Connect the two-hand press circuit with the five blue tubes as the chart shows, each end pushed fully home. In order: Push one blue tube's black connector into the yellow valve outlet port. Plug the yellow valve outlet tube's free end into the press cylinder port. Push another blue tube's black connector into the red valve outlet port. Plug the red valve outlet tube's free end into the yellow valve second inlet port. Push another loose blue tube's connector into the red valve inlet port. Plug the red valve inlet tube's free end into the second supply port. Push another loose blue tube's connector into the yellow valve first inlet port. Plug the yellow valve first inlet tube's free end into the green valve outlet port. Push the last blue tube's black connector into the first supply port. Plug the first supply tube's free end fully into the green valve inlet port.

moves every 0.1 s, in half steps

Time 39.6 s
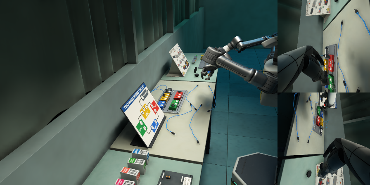C524 R677668800470577556412499453012t516531622i518571623m507547580r489544571e799627779 L622682709445576466552500415012t516470622i518429624m507453580r489456571e615613633

R434522406475508487500 L456476399517486476500
R428528400475508487500 L451480389517484476500
R429528396478506490500 L453482383513484479500
R434530395480506491500e386528538 L455482382513486481500
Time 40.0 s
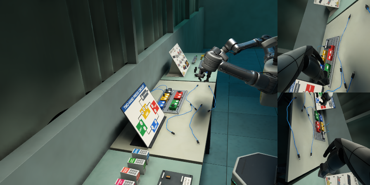C524 R661675776481589541409499460012t516531622i518571623m507547580r489544571e778634789 L612677684464589472562500422012t516470622i518429624m507453580r489456571e608614601

R435530398481506494500e381526528 L455484382515488482500
R433532397481506494500 L453488381515488482500
R433534397481506494500 L453490381514488484500
R433536399483504494500 L453492383514486484500
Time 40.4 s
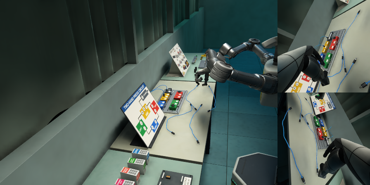C524 R647683753489595528406499465012t516531622i518571623m507547580r489544571e752640794 L602675658478595480569500427012t516470622i518429624m507453580r489456571e613619565

R435536398483504494500 L453494381516486482500
R436536401483506494500 L455498384519486481500
R436536401482504496500e384538474 L457502389522484480500
R434538400482504496500e389538467 L464504408521486482500
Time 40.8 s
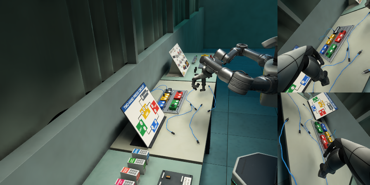C524 R634690733494598517405500468012t516531622i518571623m507547580r489544571e725648790 L594675636491599490575500434012t516470622i518429624m507453580r489456571e630625535

R436538402482506496500e393544460 L475504435517488487500
R435540404482506496500e401544456 L488502466
R436542407480506497500
R436542407480506497500 L501498503500500500500
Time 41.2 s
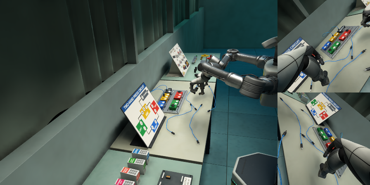C524 R617701708499600502404500473012t516531622i518571623m507547580r489544571e702657780 L589676624500600500580500439012t516470622i518429624m507453580r489456571e639627527

R437540405478506497500
R437542405478506497500 L504498499
R438544408475506498500
R444544416475508498500e453558440
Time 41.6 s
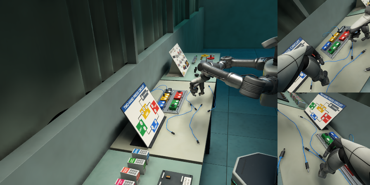C524 R603710686504599485403500477012t516531622i518571623m507547580r489544571e686669766 L589676624500600500580500440012t516470622i518429624m507453580r489456571e639627527

R450540428475508498500e463552446
R464530450479506499500e479544461
R479518470485504501500
R491508489491504501500
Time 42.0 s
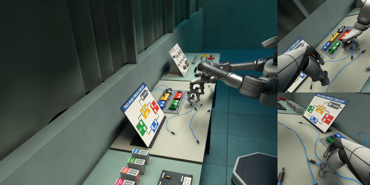C524 R595717673505596472402500481012t516531622i518571623m507547580r489544571e679678756 L589676624500600500580500440012t516470622i518429624m507453580r489456571e639627527

hold
R503498503499500502500
hold
R501498503
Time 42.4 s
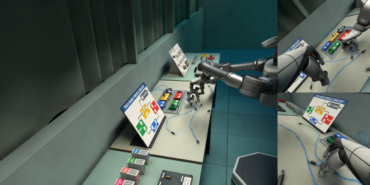C524 R594718672504595469402499482012t516531622i518571623m507547580r489544571e680679756 L589676624500600500580500439012t516470622i518429624m507453580r489456571e639627527

hold
L503498503
L504498506
L505498504
